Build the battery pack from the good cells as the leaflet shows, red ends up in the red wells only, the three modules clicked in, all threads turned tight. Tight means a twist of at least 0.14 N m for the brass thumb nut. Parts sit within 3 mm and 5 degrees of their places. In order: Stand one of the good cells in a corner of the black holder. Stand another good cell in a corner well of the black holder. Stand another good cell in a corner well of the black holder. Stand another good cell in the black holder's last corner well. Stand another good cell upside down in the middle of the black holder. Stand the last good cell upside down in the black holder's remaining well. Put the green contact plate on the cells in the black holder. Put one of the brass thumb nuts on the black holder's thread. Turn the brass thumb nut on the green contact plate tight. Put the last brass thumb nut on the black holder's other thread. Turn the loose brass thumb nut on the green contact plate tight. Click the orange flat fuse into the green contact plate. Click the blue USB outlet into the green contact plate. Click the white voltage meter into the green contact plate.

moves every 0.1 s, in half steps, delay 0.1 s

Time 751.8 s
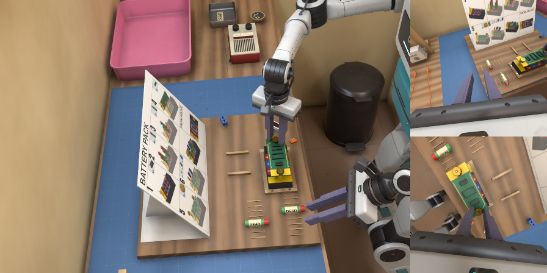C548 R527789505500600500411500547028e558727574 L539769426427567515520500598030e651711377

R500500500500384500500
R500500500500384500500
R500500500500384500500
R500500500500384500500
R500500500500384500500
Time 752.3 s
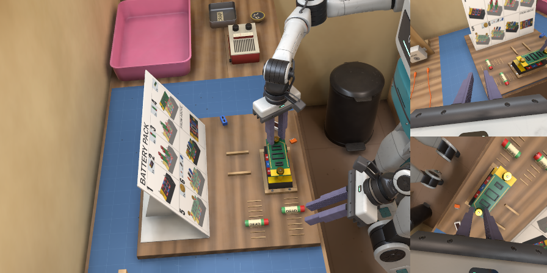C548 R527790505500600500419500442028e558724574 L539769426427567515520500598030e651711377

R500500500500384500500
R500500500500384500500
R500500500500384500500
R500498500500384500500
R500498500500384500500
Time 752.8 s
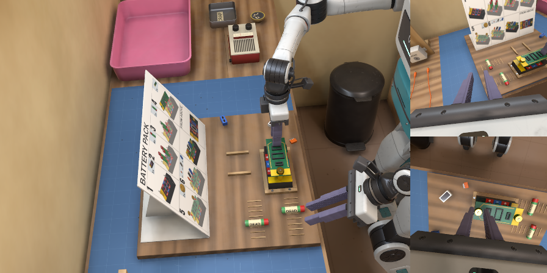C548 R527790505500600500516500401028e558723574 L539769426427567515520500598030e651711377

R500500500500388500500
R500500500500428500500
R500500500500474500500
hold
hold
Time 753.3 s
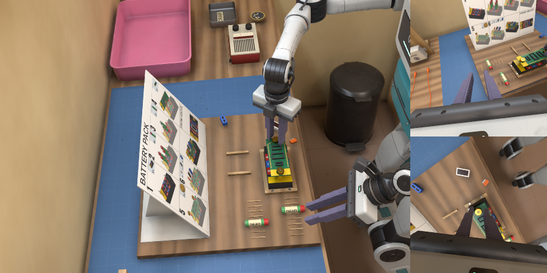C548 R527789505500600499580500440028e558722574 L539769426427567515520500598030e651711377

R500500500502500499472
hold
hold
hold
hold
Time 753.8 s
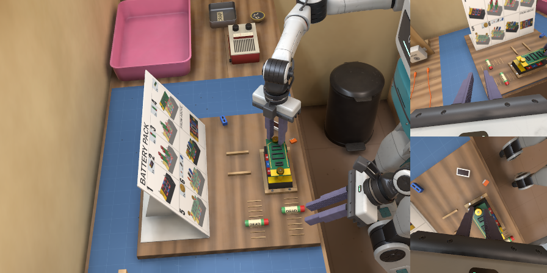C548 R527789505501600500580500440028e558722574 L539769426427567515520500598030e651711377

hold
R500500500498506501500
R500500500498542501500
R500500500500582500500e501512497
R500500500500602500500
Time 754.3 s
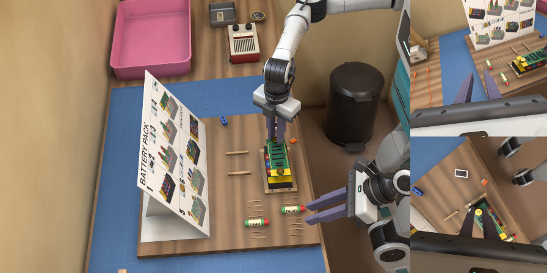C548 R527789505500600500571500430020e558722574 L539769426427567515520500598030e651711377

R500500500500608500500
R500500500500608500500
R500500500500606500500
R500500500500606500500
R500500500500608500500
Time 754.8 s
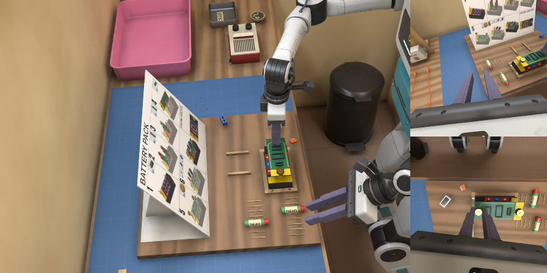C548 R527789505500600500480500402020e558724574 L539769426427567515520500598030e651710377

R500500500500608500500
R500500500500608500500
R500500500500608500500
R500500500500606500500
R500500500500606500500
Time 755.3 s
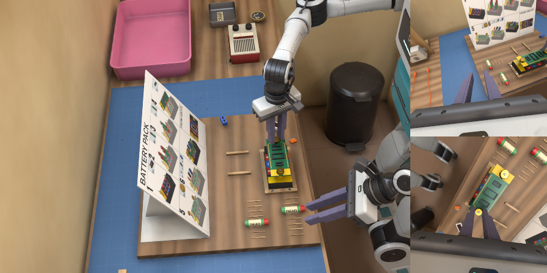C548 R527789505500600500406500467020e558725574 L539769426427567515520500598030e651710377

R500500500500608500500
R500500500500608500500
R500500500500608500500
R500500500500606500500
R500500500500606500500
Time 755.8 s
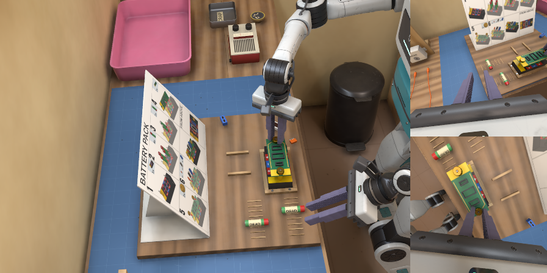C548 R527789505500600500423500563020e558727573 L539769426427567515520500598030e651710377

R500500500500608500500e503516501
R500500500500608500500
R500500500500606500500
R500500500500606500500
R500500500500608500500
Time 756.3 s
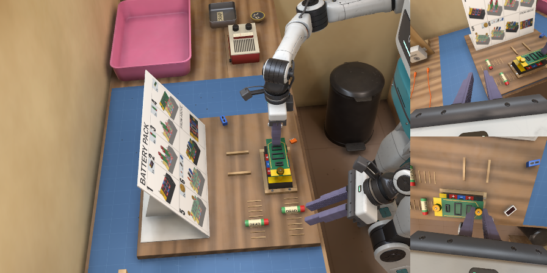C548 R527789505500600500513500599020e559730573 L539769426427567515520500598030e651711377

R500500500500608500500
R500500500500608500500
R500500500500602500500
R500500500500568500500
hold
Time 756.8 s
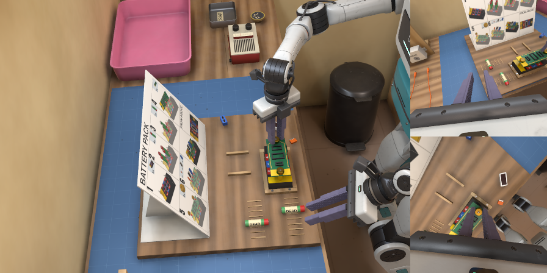C548 R527789505500600500590500543021e559733573 L539769426427567515520500598030e651711377

hold
hold
R500500500500548500500
R500500500500586500500
R500500500500562500500
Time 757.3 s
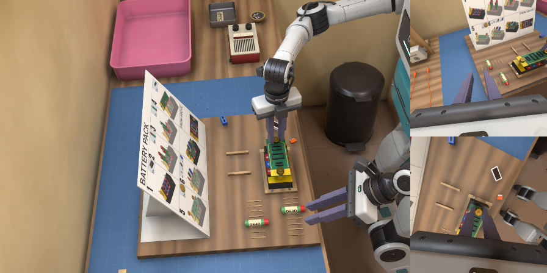C548 R527789505500600500598500518021e559733572 L539769426427567515520500598030e651711377

R500500500500522500500
hold
R500500500500504500500
hold
R500500500500504500510
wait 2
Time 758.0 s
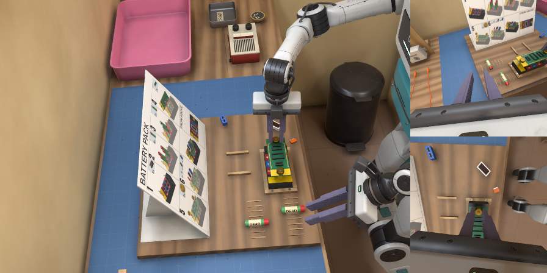C548 R527789505500600500600500492019e560734572 L539769426427567515520500598030e651711377

hold
hold
R500490500
R503478501500498500500
R510456505498490504500
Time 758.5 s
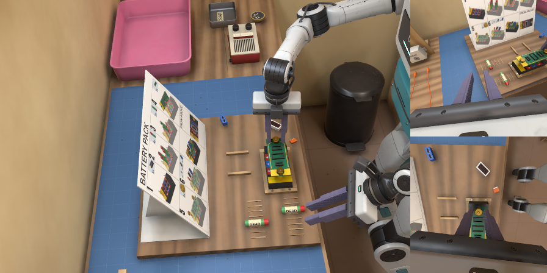C548 R527789505500600500600500490029e560734572 L539769426427567515520500598030e651711377

R520444514495480508500
R536462527502464515500e501496544
R548496536515452521500e502492546
R552548539529452513500e500490519
R547590539539460499500e501508486
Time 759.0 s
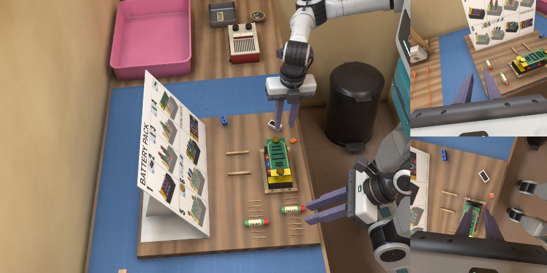C548 R534780511488599501598511517029e559731581 L539769426427567515520500598030e651711377

R534602528533472492500
R522588517520484490500
R511560510509492492500
R505532504
R503512501
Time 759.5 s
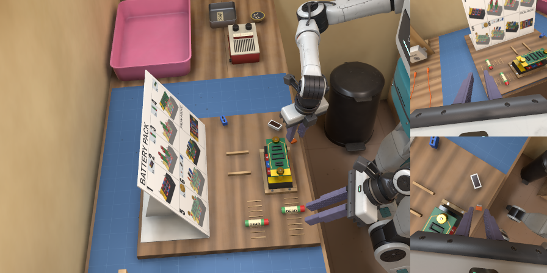C548 R542802518489597522591501541029e560736577 L539769426427567515520500598030e651710377

hold
hold
R499500498500500500497
hold
R500502500
R500506500500502500500
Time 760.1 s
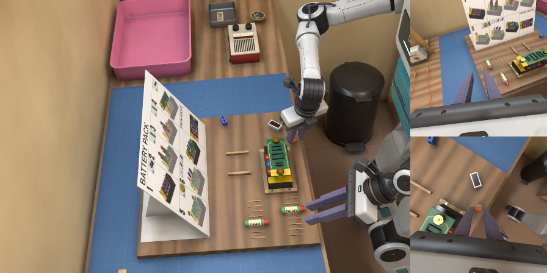C548 R543804518490597522591500541029e560737577 L539769426427567515520500598030e651710377

R499514498
R499518498
R500518500
R500514500
R500508500
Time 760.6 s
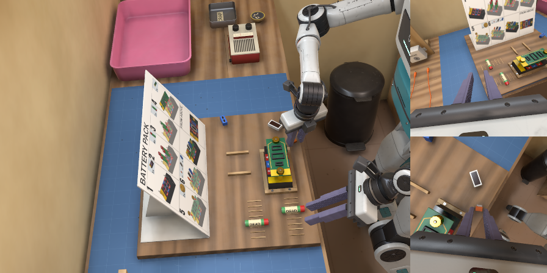C548 R543807517490597522591500540026e561739577 L539769426427567515520500598030e651710377

hold
hold
hold
R500500500500500500474
hold
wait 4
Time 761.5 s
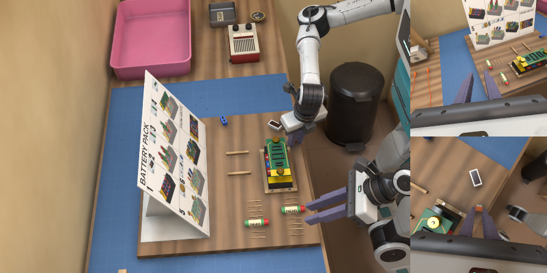C548 R543808517490597522591500540019e561739577 L539769426427567515520500598030e651710377

R500496500
R500488500
R498470497496502498500
R496448490490504495500
R494428478477506489500
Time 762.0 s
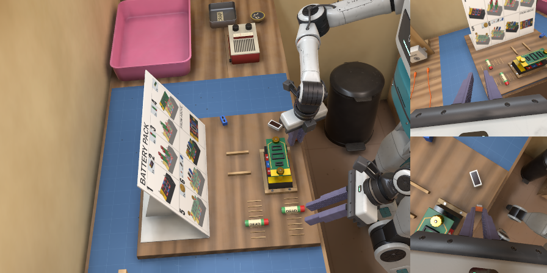C548 R543805517491597521592500540019e561738577 L539769426427567515520500598030e651710377

R490412464457510484500
R483408449438516479500
R476414435423520474500
R472430423412522474500
R468446421405524479500
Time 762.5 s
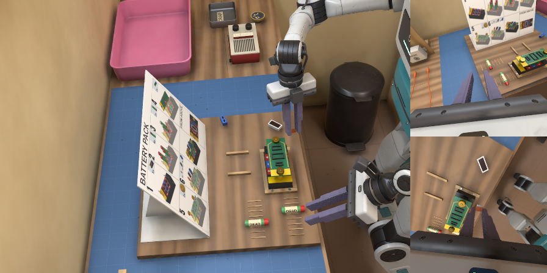C548 R539782506507597475596500529019e562736589 L539769426427567515520500598030e651710377

R464470426402524482500
R464496433406522488500
R467522445419520491500
R473542460439518495500
R482546474460512499500
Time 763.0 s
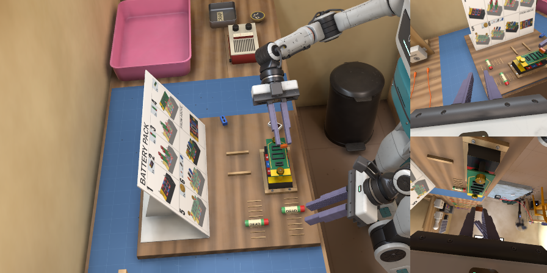C548 R530776487508543410600500509019e578763598 L539769426427567515520500598030e651710377

R492536486481506500500
R499520494494502499500
R502508499
R500502500500500500500
hold
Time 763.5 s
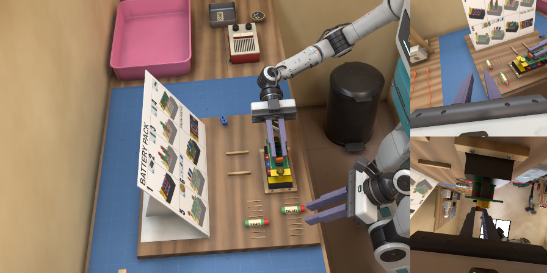C548 R527783483503524403600500503019e586773593 L539769426427567515520500598030e651710377

R502500499
R503502501
R501504502
R500506500497502499500
R500510500
R500510500
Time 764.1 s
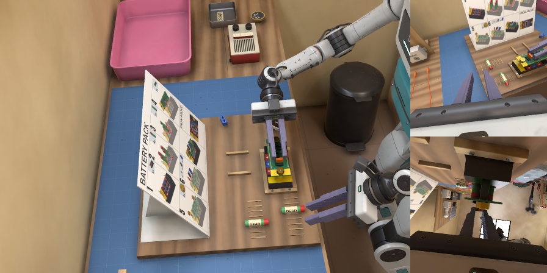C548 R527784483502523403600500502019e586774593 L539769426427567515520500598030e651710377

R498508501
R500508500
hold
hold
R500508500
R500514500
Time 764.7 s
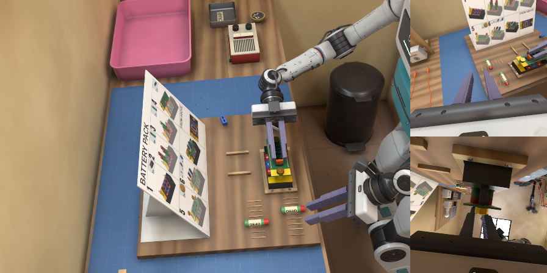C548 R527786484502522403600500502019e587774593 L539769426427567515520500598030e651710377

R500522500
R499530498
R501536497
R501538497
R501538497
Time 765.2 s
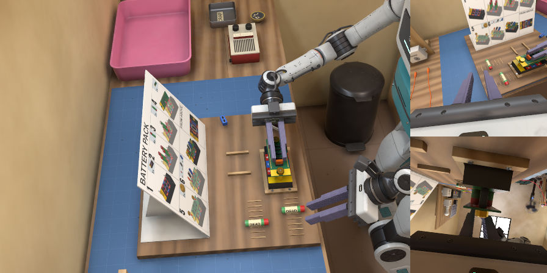C548 R527786484502519402600500502019e588775592 L539768427427567515520500598030e651710377

hold
hold
R501534497
R501528497
R501518497
R502508499
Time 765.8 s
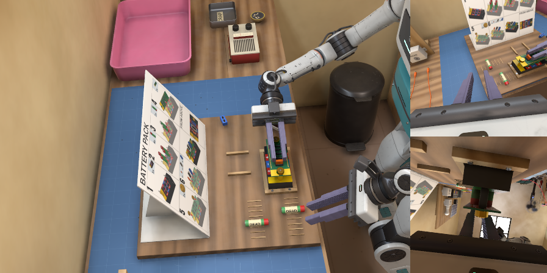C548 R527786484502519402600500502019e588775592 L539769426427567515520500598030e651710377

R500500500
R500496500
hold
hold
R500494500500500500523
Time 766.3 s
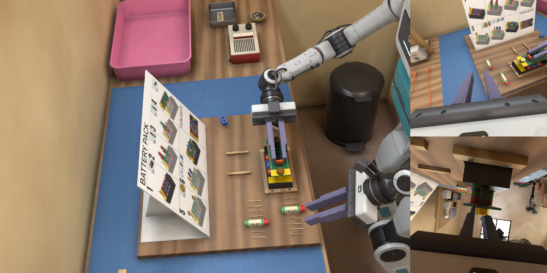C548 R527786483502523403600500502019e587774593 L539769426427567515520500598030e651711377

hold
hold
hold
hold
hold
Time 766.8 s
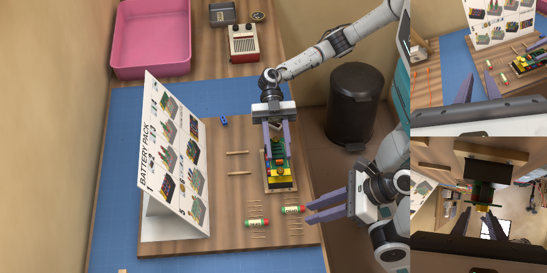C548 R527785483502523403600500502042e587774593 L539769426427567515520500598030e651710377

R499500503
R498492504500500504500
R488480512504504521500
R478472525509506541500e506496529
R467474542519508561500e507490542
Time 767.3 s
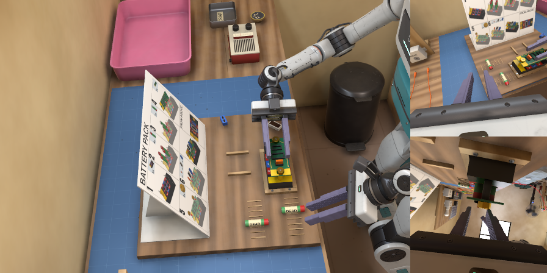C548 R526783485499524403600507501042e587773595 L539769426427567515520500598030e651710377

R456480555528510579500
R450488564536506588500
R449498569546504589500
R447506570553500587500
R448510572561496580500
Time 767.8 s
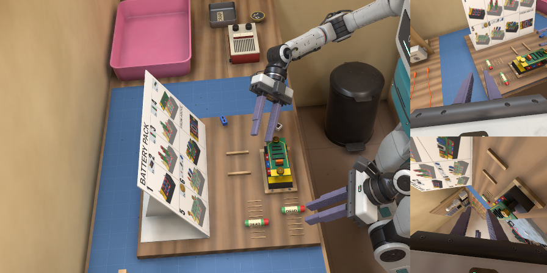C548 R514779500469540414569572508042e588768609 L539769426427567515520500598030e651711377

R447516575568492573500
R448520579574490567500
R449526581579486560500
R447530582584480552500
R448538584587476543500
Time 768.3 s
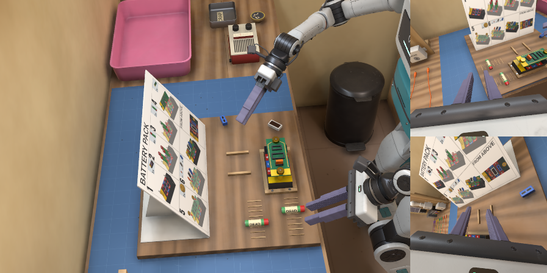C548 R500783521442557442508575565042e586758617 L539769426427567515520500598030e651711377

R451548581587474531500
R458552573578474520500e474466495
R467552558561478512500e476474491
R481544538541484505500
R492530517520492502500
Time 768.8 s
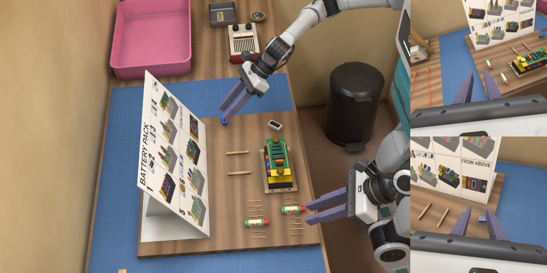C548 R487796541433570475473509596042e579749617 L539769426427567515520500598030e651711377

R497516507507498500500
hold
hold
hold
hold
R499504498
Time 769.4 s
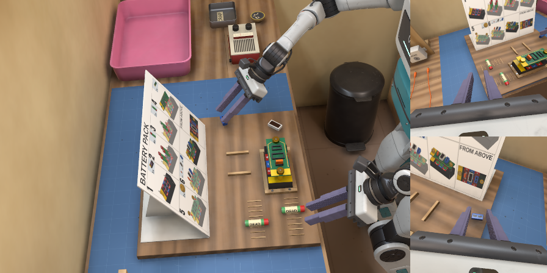C548 R486800544434572479470500595042e578749616 L539769426427567515520500598030e651711377

R499512498
R500518500
R500522500
R502520499
R502514499
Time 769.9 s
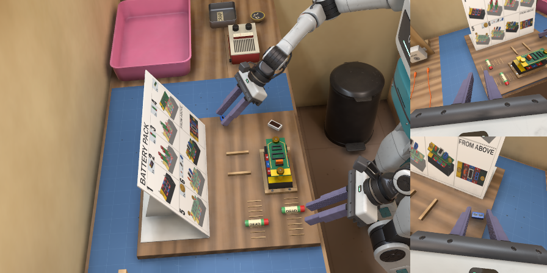C548 R486804543434572479470500595042e579751615 L539769426427567515520500598030e651711377

hold
hold
hold
R500500500499502498460
R500500500499502498460
R499498498500500500460
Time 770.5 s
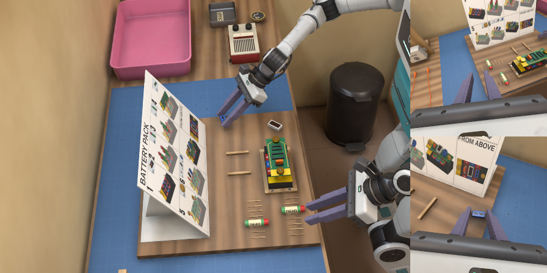C548 R486806543434572479471501596042e579752615 L539769426427567515520500598030e651711377

hold
R500500500500500500490
R498500501500500500490
R502496499500498500490
R504486495500496500500
R513466483500488500500
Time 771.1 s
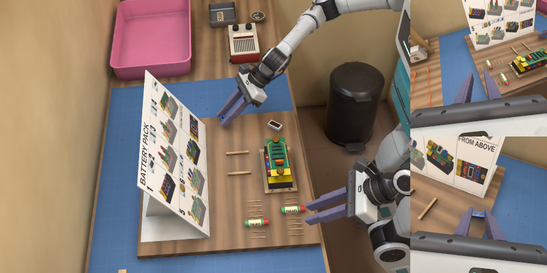C548 R486805543434572479470500595033e579751615 L539769426427567515520500598030e651711377

R527446464500474500500
R544434442500456500500
R561428420500440500500
R576434406500428500500
R585444398499420498500
